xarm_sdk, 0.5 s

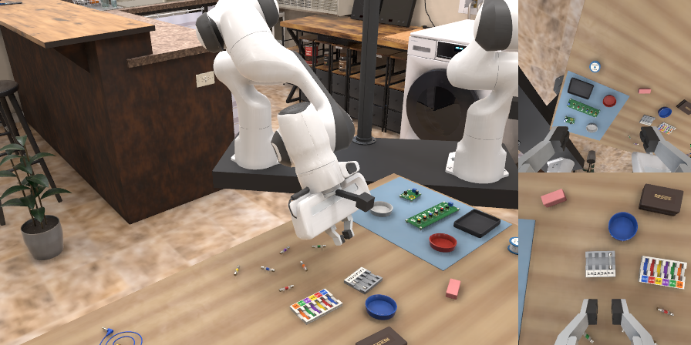R 714 -22 99, 25 40 -88, 82 -58 -2, 15. L 593 334 277, 0 0 -100, 96 -27 0, 80. Camera 1578 18 678, -87 -21 -45, -22 98 -4
right.set_servo_cartesian([714.5, -21.7, 98.7, -178.5, -28.0, 54.0])
right.set_gripper_position(161)
left.set_servo_cartesian([592.6, 333.8, 277.0, 179.8, 0.1, 74.3])
left.set_gripper_position(850)

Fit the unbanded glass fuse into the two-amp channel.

right.set_servo_cartesian([722.2, -6.9, 77.9, -180.2, -30.7, 56.9])
left.set_servo_cartesian([592.7, 333.7, 277.0, 179.8, 0.2, 74.3])
